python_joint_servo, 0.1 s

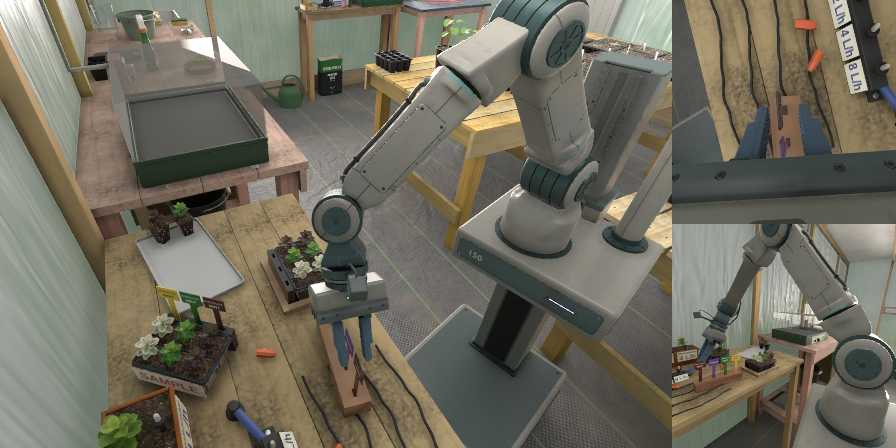R joints 6 33 -10 103 45 48 70, 599 -35 138, 20 40 -89, 90 -44 0, 28. Torso joints 533. Camera 861 200 682, -53 -57 -63, -74 67 1
arm.servo_j([0.110, 0.584, -0.181, 1.791, 0.781, 0.841, 1.214])
arm.gripper.move(0.028)
torso.move(0.533)

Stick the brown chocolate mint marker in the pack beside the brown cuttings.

arm.servo_j([0.113, 0.618, -0.163, 1.798, 0.807, 0.803, 1.187])
